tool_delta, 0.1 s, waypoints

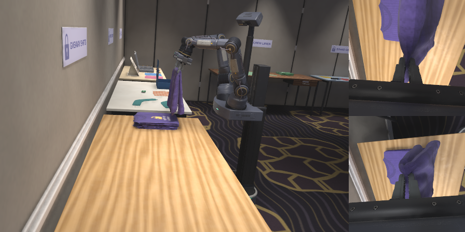R 36 280 2344, -30 95 -2, 95 30 11, 7. L 59 281 2128, -29 96 -3, 95 30 10, 8. Base. Camera 718, 2 28 96, 100 -8 0

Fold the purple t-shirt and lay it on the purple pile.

R489456511512500500497 L488458511512500500499 B500500500
